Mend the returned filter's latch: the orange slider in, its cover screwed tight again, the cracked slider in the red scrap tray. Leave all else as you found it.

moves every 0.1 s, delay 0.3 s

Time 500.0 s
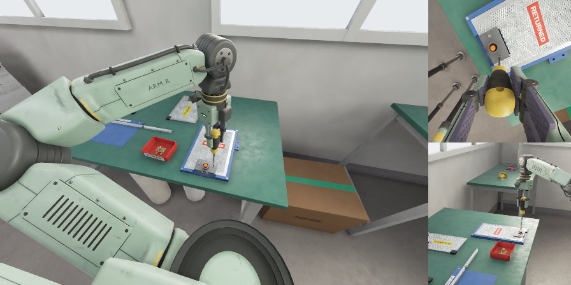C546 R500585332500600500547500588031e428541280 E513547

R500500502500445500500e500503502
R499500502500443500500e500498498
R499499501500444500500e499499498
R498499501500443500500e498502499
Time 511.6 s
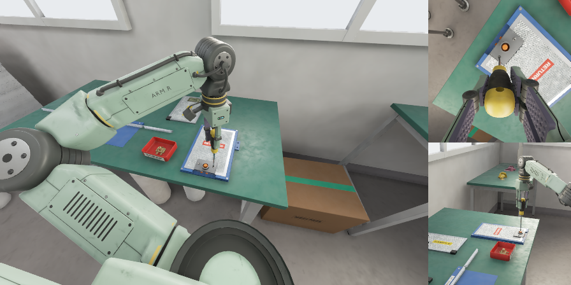C546 R499585333500600501459499591031e427549285 E513547

R491495501500453500500e501483484
R491498502500448500500e498494490
R490499502500447499500e497500494
R489500502500445499500e496502493
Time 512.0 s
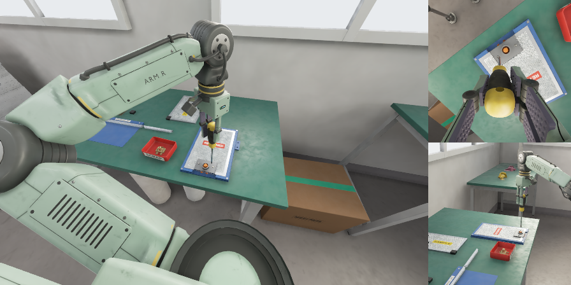C546 R497579333500600501421499561031e428541279 E513547

R489500502500446500500e497501493
R490500502500446500500e498500494
R490500502500446500500e497502495
R489500501500446500500e498498492
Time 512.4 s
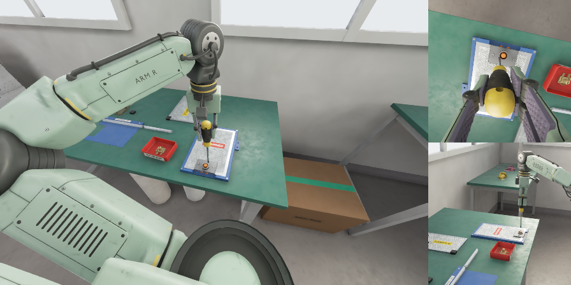C546 R492579334500600500401500484031e426541276 E513547

R489500501500446500500e497500493
R490499502500445500500e497501494
R490500502500446500500e498500494
R490501501500448500500e499498493
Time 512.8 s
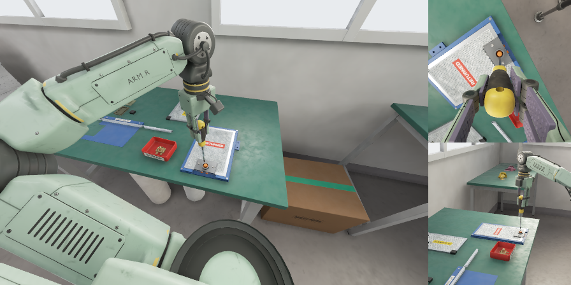C546 R487579335500600500444500417031e425541273 E513547

R492502501500452500500e499499494
R494504501500462500500e498502497
R496510501500478500500e496507499
R497514500
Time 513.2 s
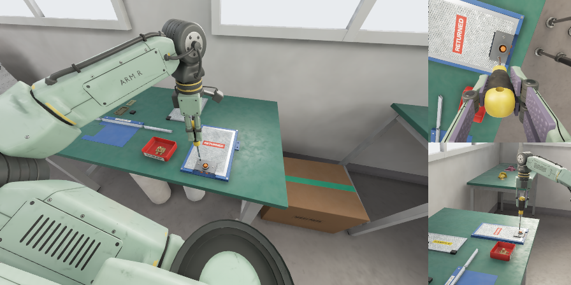C546 R483579335500600500519500402031e424541271 E513547

R499510500
hold
R500499500500500500500
hold
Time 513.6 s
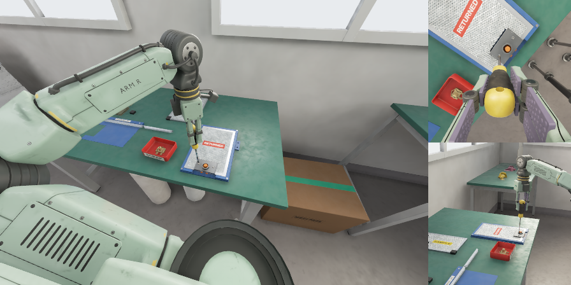C546 R482584336500600500537500407031e423544270 E513547

hold
R500500500
hold
R500501501
R500503501
R500506501
R500506501500513500500
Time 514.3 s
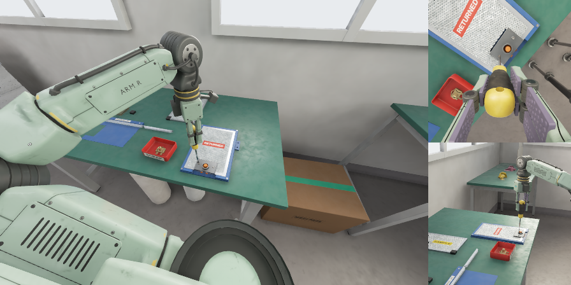C546 R482584336500600500537500407031e423544270 E513547

R500503501500535500500e496517509
R500504502500551500500e498511506
R501504502500557500500e499505503
R501504502500557500500e500504503
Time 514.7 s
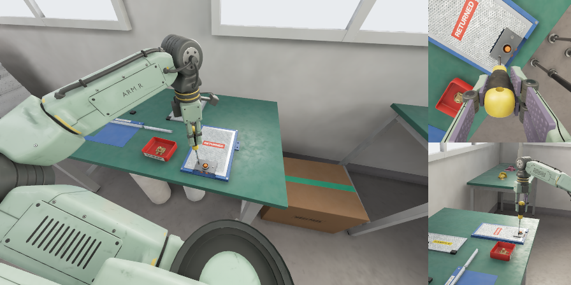C546 R482585336500600500515500401031e422548273 E513547

R502504502500557500500e500502502
R502504502499558500500e500503503
R502504501500558500500e500501501
R502504501500557499500e500501501
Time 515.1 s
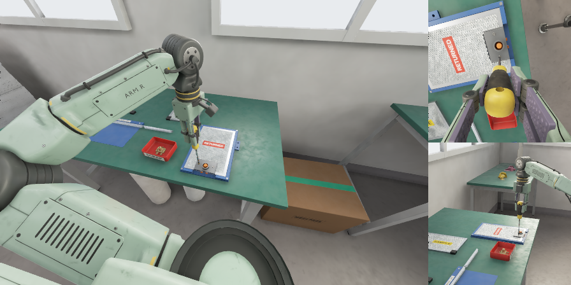C546 R482585337500600500435500424031e422548274 E513547

R502504500499556499500e499505503
R503504500499558500500e500502502
R503504499499557500500e500500500
R502504499499556500500e499502501
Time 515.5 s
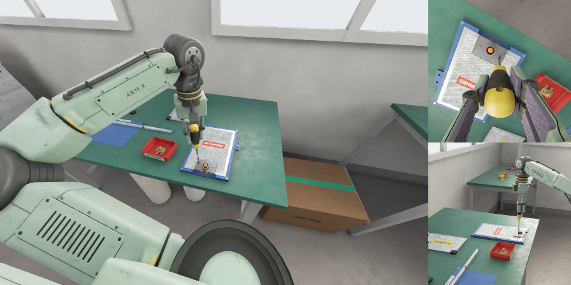C546 R483586338500600500400500500031e423549275 E513547

R501503498499557499500e499502500
R501503498499557500500e499503500
R501504497499558500500e500501499
R501504498499557500500e499501499
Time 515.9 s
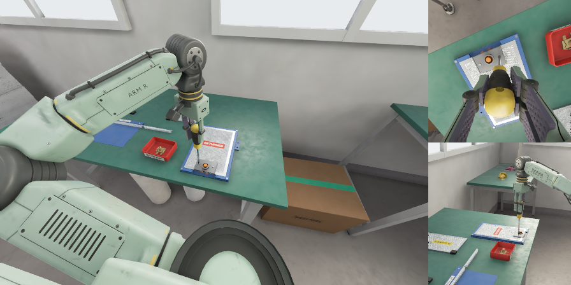C546 R484586337500600500426499567031e423549275 E513547

R500503498499557500500e499502500
R500503498499558500500e499501499
R499503498500556500500e499498495
R499503498500557500500e498503498
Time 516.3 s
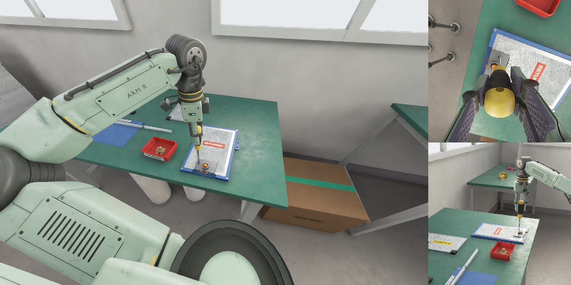C546 R484585336500600500514500599031e422549275 E513547

R498503498500558500500e499503499
R498503499499558500500e499500497
R498503499500557500500e499502498
R498503500500545500500e499502499
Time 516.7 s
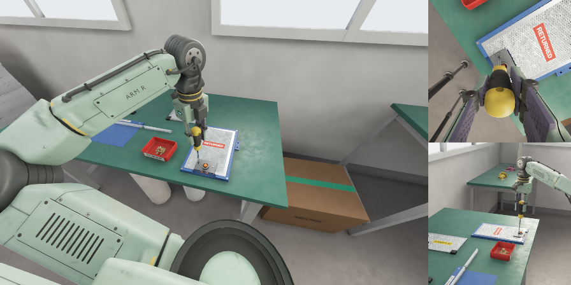C546 R484586335500600501584500555031e422549274 E513547

R499503500500522500500
hold
hold
hold
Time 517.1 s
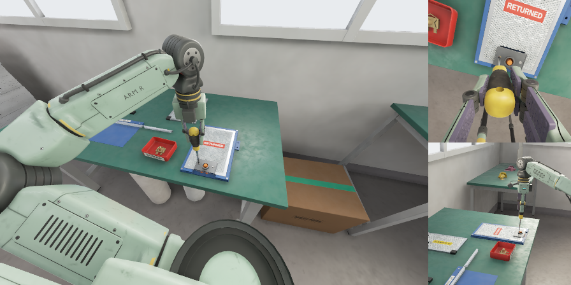C546 R483585335500600500600500497031e422549273 E513547

R500500501
R501496501499496500500e502493499
R501496500500476500500e505483494
R502497500500455501500e506475488
R502499500500447500500e504485493
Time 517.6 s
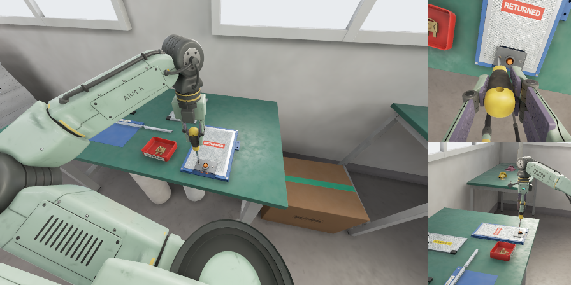C546 R483585335500600500600500497031e422548273 E513547

R502500501500444500500e501497500
R501500502500444500500e501499502
R501500502500444500500e501499502
R501500502500445500500e500502503
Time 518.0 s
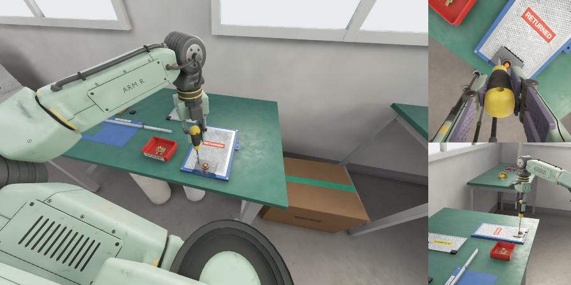C546 R484584335500600500586500551031e424542270 E513547

R500500502500445500500e500501502
R500499502500443500500e501499501
R500499502500443500500e500502502
R499500502500444500500e500502502
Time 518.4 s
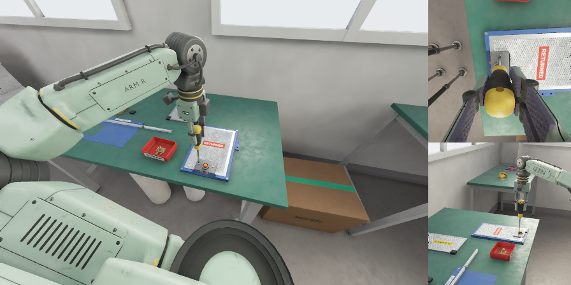C546 R484584336500600500509500600031e424542271 E513547

R498500502500445500500e500499500
R498500501500444500500e500501501
R498500501500443500500e499504502
R498500501500444500500e500498498
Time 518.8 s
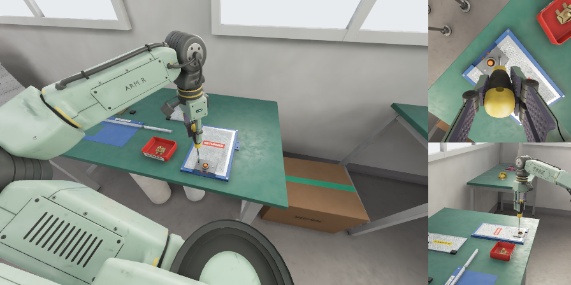C546 R484584337500600500431500572031e424542272 E513547

R498500500500444500500e500498498
R499500499500444500500e499501499
R498500499500444500500e500499497
R498499499500443500500e499502498
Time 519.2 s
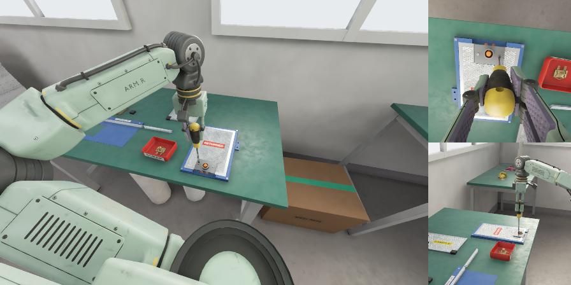C546 R483585338500600500400500494031e424542271 E513547

R498499498500443500500e499500497
R499500498500443500500e500497496
R500500498500448500500e498503499
R500500499500468500500e498506502
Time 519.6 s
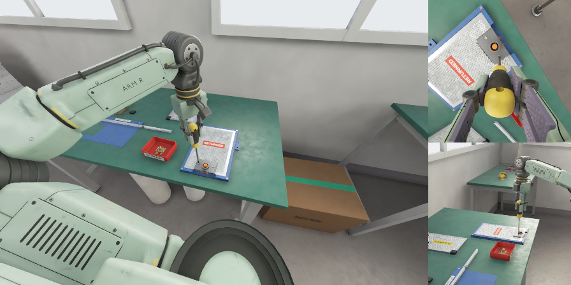C546 R482584337500600500430500428031e424542271 E513547

R500500500500489500500
R500500500500498500500
hold
hold
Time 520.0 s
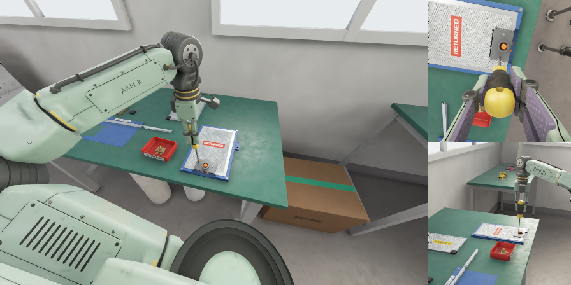C546 R482584336500600500495500400031e423543270 E513547

hold
R500501500
R500503500
R500505500500503500500
R500504501500523500500
R501503501500545500500e496520512
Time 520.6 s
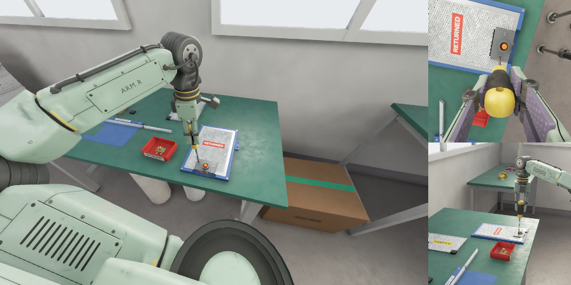C546 R482585337500600500495500400031e423543270 E513547

R501503502500554500500e498511507
R501503502500558500500e500503503
R501503502500558500500e499506504
R502503501500556500500e500502502
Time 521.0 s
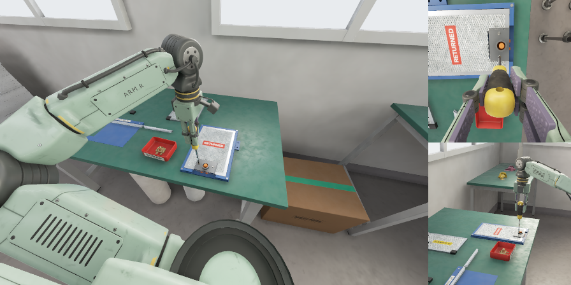C546 R482585337500600500453500412031e422548274 E513547

R502503501500557500500e501498500
R502503500500556500500e500502501
R502503500500557500500e500501501
R502503499499558500500e500501501
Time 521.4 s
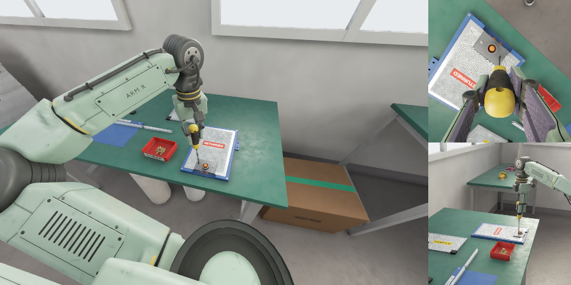C546 R483586337500600500402500478031e423548275 E513547

R502503499500558500500e500501500
R502503498500557500500e500500500
R501503498499557500500e499502500
R501503498499558500500e499501499
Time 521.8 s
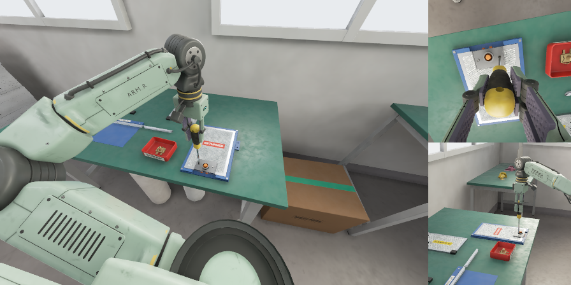C546 R484585337500600500419500559031e423548275 E513547

R500503498499558500500e499502499
R499503497500558500500e498503498
R499503497500557500500e499500497
R499503498499558500500e499502500
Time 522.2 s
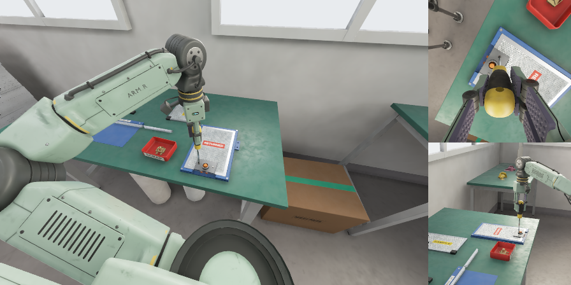C546 R484585336500600500492500600031e423548275 E513547

R498503499499557501500e499504501
R498503499499557500500e500499498
R497503499500557500500e500498496
R498503499500553500500e499501498
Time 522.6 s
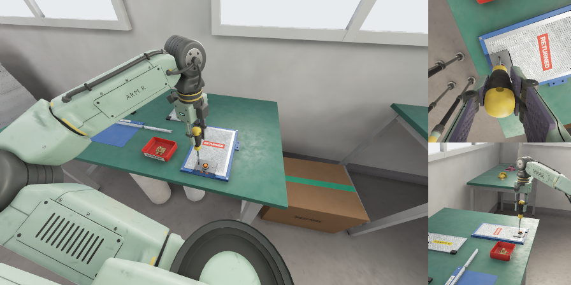C546 R484586336500600500570500572031e422549274 E513547

R499503500500534501500
R500503500500512501500
hold
hold
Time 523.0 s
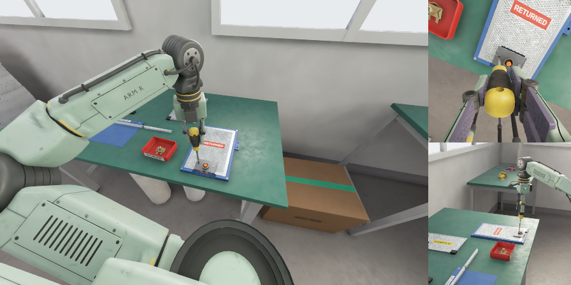C546 R483586335500600500600500506031e422549273 E513547

R500499500
R500496500499496500500e502493498
R501496500500476500500e504483493
R502498500500455500500e506476489
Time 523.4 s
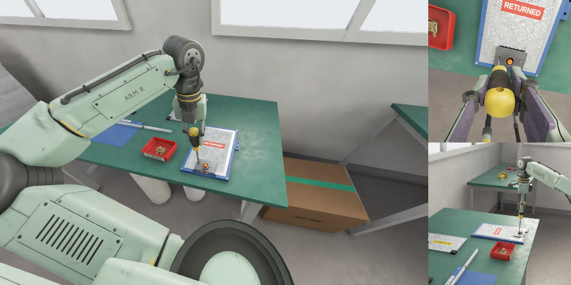C546 R483586335500600501600500496031e422550274 E513547

R502499501500446500500e504485494
R501500502500445500500e501498501
R501500502500443500500e501499501
R501500502500444500500e501499501
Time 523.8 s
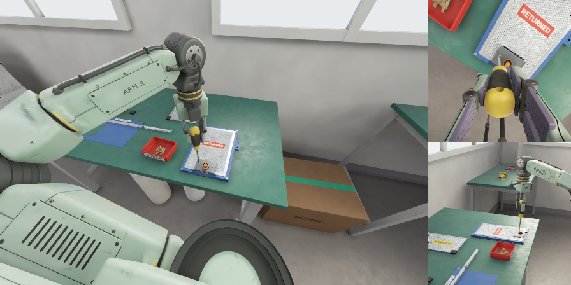C546 R484584335500600500587500550031e424542271 E513547

R501499502500445500500e500502503
R501500502500444500500e500501502
R500500502500443500500e500500501
R500500502500444500500e499502502
